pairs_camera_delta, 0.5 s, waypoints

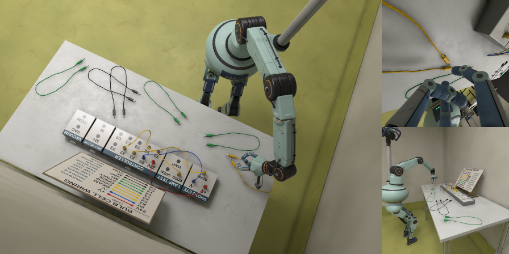R 252 174 1519, -54 -3 84, -64 -64 -43, 33, tips 0 28 102, 20 11 147, -20 11 147. Base. Camera 1531, 11 -30 -95

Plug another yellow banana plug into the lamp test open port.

position x=-24 y=+10 z=-7 rotation rx=-2.5 ry=+7.5 rz=+20.5 grip=+1 thumb thumb_x=+0 thumb_y=+0 thumb_z=-1 index index_x=+0 index_y=+0 index_z=+0 middle middle_x=+1 middle_y=+0 middle_z=-1 | base forward=+0 left=+0 turn_left=+0.0
